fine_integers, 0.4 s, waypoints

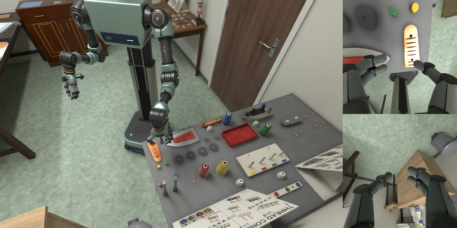R 390 -278 188, 39 -11 -91, 36 93 5, 32, tips 0 -25 145, 12 24 147, -12 24 147. L 523 342 84, 0 0 -100, 42 -91 0, 53, tips 0 37 137, 12 -34 135, -12 -34 134. Base. Camera 1011 532 942, -63 -16 -76, -24 97 0
39033,-27769,18840,5194,26750,-444,3218,0,-2525,14513,1152,2403,14658,-1151,2403,14657,52346,34167,8440,-30683,-6688,57,5347,0,3692,13709,1151,-3370,13469,-1152,-3359,13440,0,0,0

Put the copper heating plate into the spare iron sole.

39024,-27780,18838,5186,26747,-457,3227,0,-2553,14521,1151,2438,14666,-1152,2438,14666,54061,30987,5593,-29941,-9554,6,5358,0,3592,13309,1152,-3470,13469,-1152,-3492,13402,0,23,0
